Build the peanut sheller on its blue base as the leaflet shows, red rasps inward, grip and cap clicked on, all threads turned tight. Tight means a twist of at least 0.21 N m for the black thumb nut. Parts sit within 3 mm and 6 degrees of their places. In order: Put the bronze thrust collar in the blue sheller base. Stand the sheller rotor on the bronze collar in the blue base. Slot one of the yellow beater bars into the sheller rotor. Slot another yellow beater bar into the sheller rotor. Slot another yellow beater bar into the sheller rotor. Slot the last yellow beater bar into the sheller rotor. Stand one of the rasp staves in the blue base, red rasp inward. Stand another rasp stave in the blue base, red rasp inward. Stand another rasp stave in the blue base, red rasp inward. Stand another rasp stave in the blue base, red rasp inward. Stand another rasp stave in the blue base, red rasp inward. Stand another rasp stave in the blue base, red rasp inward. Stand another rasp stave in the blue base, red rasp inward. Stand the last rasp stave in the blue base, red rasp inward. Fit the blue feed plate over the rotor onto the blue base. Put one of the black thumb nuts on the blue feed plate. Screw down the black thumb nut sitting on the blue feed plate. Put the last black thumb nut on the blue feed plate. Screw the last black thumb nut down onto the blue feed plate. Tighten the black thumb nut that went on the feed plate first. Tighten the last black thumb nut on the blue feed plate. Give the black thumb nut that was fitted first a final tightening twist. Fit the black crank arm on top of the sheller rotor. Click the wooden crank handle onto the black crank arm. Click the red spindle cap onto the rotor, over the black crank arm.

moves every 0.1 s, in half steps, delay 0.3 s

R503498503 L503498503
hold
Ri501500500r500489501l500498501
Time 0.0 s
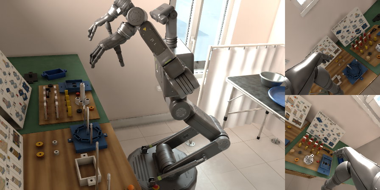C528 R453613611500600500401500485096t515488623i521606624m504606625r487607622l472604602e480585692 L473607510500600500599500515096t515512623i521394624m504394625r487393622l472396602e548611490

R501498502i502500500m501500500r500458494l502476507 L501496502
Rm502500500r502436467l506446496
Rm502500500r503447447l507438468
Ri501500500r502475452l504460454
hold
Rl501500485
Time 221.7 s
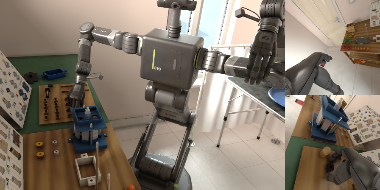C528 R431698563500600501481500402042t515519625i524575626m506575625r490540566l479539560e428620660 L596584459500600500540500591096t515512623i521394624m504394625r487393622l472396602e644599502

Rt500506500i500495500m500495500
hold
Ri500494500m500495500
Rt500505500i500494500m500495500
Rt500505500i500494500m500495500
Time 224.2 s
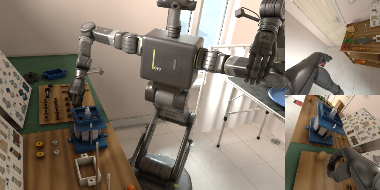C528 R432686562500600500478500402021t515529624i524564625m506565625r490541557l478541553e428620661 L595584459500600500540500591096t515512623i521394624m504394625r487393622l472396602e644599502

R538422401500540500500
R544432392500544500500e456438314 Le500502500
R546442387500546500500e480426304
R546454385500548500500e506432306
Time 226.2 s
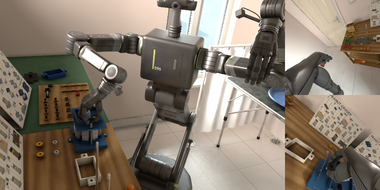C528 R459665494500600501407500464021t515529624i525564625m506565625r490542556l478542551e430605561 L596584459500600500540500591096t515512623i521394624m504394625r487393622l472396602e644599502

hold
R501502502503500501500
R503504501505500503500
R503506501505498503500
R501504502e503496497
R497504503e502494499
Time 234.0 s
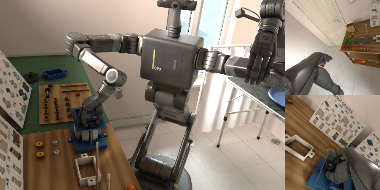C528 R458670496500600500407500464032t515524625i524571626m506570625r490541566l479539559e429607562 L595584459500600500540500591096t515512623i521394624m504394625r487393622l472396602e644599502

R535498505t504506499
R516498541t501502500e491492511
R490496552
R479500532t500499500m499494499
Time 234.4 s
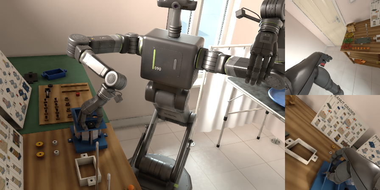C528 R460670489500600501407500464032t514523625i524570625m506569625r490541566l479539559e432607558 L596585458500600500540500592096t515512623i521394624m504394625r487393622l472396602e644599502

R482500502m500494499
R490500489
Rm501500500
Rm500501500
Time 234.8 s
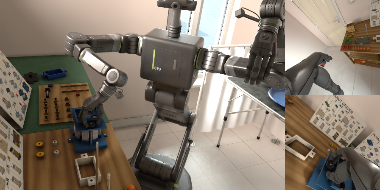C528 R459670495500600500407500464032t515524625i524572626m506570625r490541566l479539559e429606561 L595584459500600500540500591096t515512623i521394624m504394625r487393622l472396602e644599502

hold
hold
hold
R485498507
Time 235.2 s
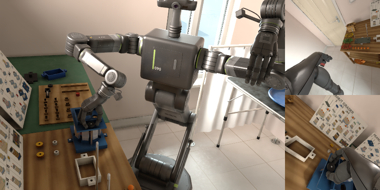C528 R458670494500600500407500464031t515524624i524570625m507570625r490541566l479539559e430607561 L596585458500600500540500592096t515512623i521394624m504394625r487393622l472396602e644599502

R479498505
R489498480
R511498458t499503500
R532498470t501506499
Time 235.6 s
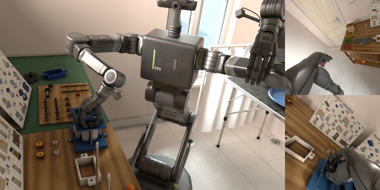C528 R457670494500600500407500464033t515522624i524569625m506570625r490541566l479539559e429607562 L596584459500600500540500591096t515512623i521394624m504394625r487393622l472396602e644599502

R538498506t502508499
R518498540t501502500e491492511
R488498553
R466500537m499495499
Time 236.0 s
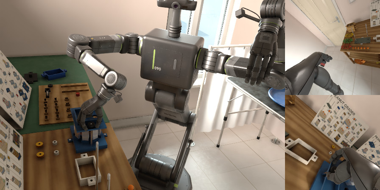C528 R460670489500600501407500464032t514523624i524569625m506570625r490541566l479539559e432608558 L596585458500600500540500591096t515512623i521394624m504394625r487393622l472396602e644599502

R461500505t500499500m499494499
R483500468m500498500
R510500448
R531498468t503504500m500501500
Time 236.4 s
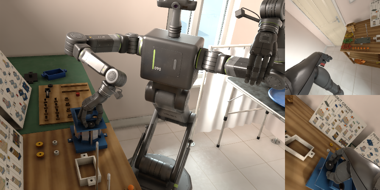C528 R458670496500600500407500464031t515524625i524571626m506570625r490541566l479539559e429607562 L595584459500600500540500591096t515512623i521394624m504394625r487393622l472396602e644599502

R535498505t504506500
R516498541t501502500e491492511
R488498553
R466498537m499495499
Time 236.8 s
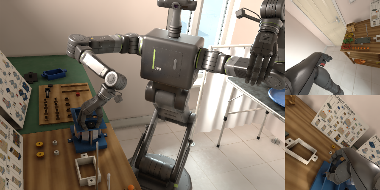C528 R460670489500600501407500464032t515523625i524570625m506569625r490541566l479539559e432608558 L596585458500600500540500592096t515512623i521394624m504394625r487393622l472396602e644599502

R461500505m499494499
R483500468m500498500
R510500448
R531498468m500501500
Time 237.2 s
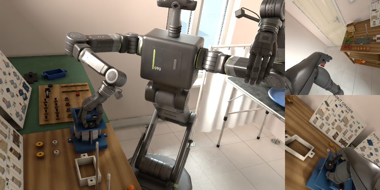C528 R458670496500600500407500464032t515524625i524571626m506570625r490541566l479539559e429607562 L595584459500600500540500591096t515512623i521394624m504394625r487393622l472396602e644599502

R535498505t503506499
R516498541t501502500e491490511
R488496553e476494529
R468498536t500499500m500494499e475496532
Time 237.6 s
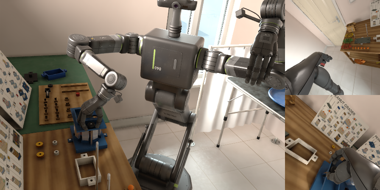C528 R460670489500600501407500464032t515523625i524570625m506569625r490541566l479539559e432608558 L596585458500600500540500592096t515512623i521394624m504394625r487393622l472396602e644599502

R461500505
R482500466
R510500448m500501500
R531498468t503505500m500501500
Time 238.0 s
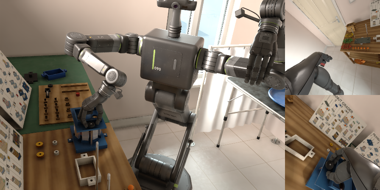C528 R458670496500600500407500464032t515524625i524571626m506570626r490541566l479539559e429607562 L595584459500600500540500591096t515512623i521394624m504394625r487393622l472396602e644599502

R535498505t503506500
R516498541t501502500
R488498553
R466500537m499495499e475494532
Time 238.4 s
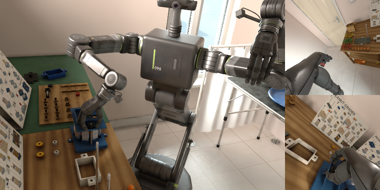C528 R460670489500600501407500464032t515523624i524570625m507570625r490541566l479539559e432607558 L596585458500600500540500591096t515512623i521394624m504394625r487393622l472396602e644599502

R461500505m499494499
R483498468
R510498448m500500499
R531498468m500501500
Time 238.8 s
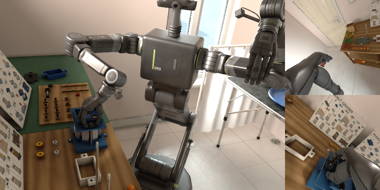C528 R458670496500600500407500464032t515524624i524571626m507570626r490541566l479539559e429607562 L595584459500600500540500591096t515512623i521394624m504394625r487393622l472396602e644599502

R535498505t503506499
R516498541t501502500
R488498553
R466500537t500499500m499495499e475494532
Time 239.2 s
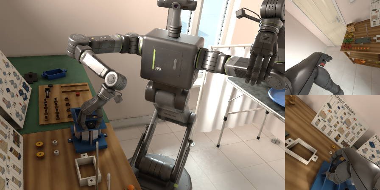C528 R460670489500600501407500464032t515523625i524570625m506570625r490541566l479539559e432607558 L596585458500600500540500592096t515512623i521394624m504394625r487393622l472396602e644599502

R461500505m499494499
R483498468
R510498448m500499500
R531498468t503505500m500501500
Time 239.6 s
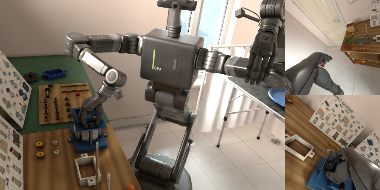C528 R458670496500600500407500464032t515524624i524571626m506570626r490541566l479539559e429607562 L595584459500600500540500591096t515512623i521394624m504394625r487393622l472396602e644599502

R535500505t503506500
R516500541t500502500
R488496553
R466498537m499495499e475496532
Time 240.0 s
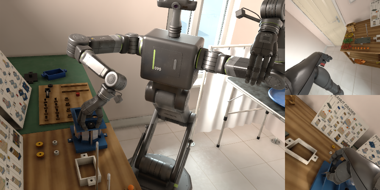C528 R460670489500600501407500464031t515523624i524570625m506569625r490541566l479539559e432607558 L596585458500600500540500592096t515512623i521394624m504394625r487393622l472396602e644600502

R461500505m500494499e486494520
R483500468m500498499
R510498448
R531498468m500501500
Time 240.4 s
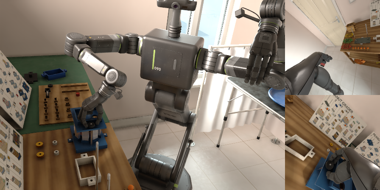C528 R458670496500600500407500464031t515524624i524571626m506570626r490541566l479539559e429607562 L595584459500600500540500591096t515512623i521394624m504394625r487393622l472396602e644599502

R535498505t504506499
R516500541t501502500
R490498552
R479500532t500499500m499495499
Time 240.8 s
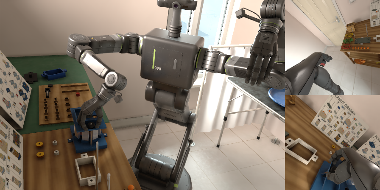C528 R460670489500600501407500464031t514523625i524570625m506569625r490541566l479539559e432607558 L596585458500600500540500591096t515512623i521394624m504394625r487393622l472396602e644599502

R482500502m499494499
R490498489
R496498493m500499500
Rm500501500
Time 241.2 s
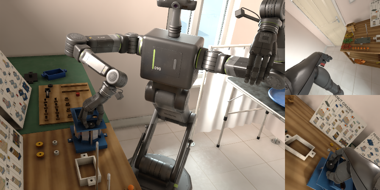C528 R459670495500600500407500464032t515524624i524572626m506571625r490541566l479539559e429608561 L595584459500600500540500591096t515512623i521394624m504394625r487393622l472396602e644599502

hold
hold
hold
R487498506e494492508
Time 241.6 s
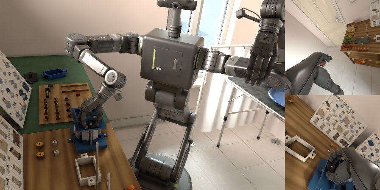C528 R458670494500600500407500464031t515524624i524570625m506569625r490541566l479539559e430608561 L596585458500600500540500592096t515512623i521394624m504394625r487393622l472396602e644599502

R479498505
R489498480
R511498458t500503500
R531498473t502507500
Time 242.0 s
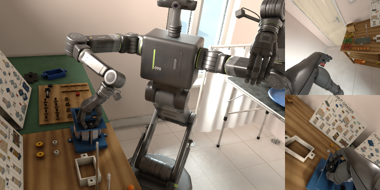C528 R457670494500600500407500464033t515522624i524569625m506570625r490541566l479539559e429607561 L596585459500600500540500591096t515512623i521394624m504394625r487393622l472396602e644599502

R536498507t502508500
R518500540t500502500
R490498552
R468500536t500498500m500495499
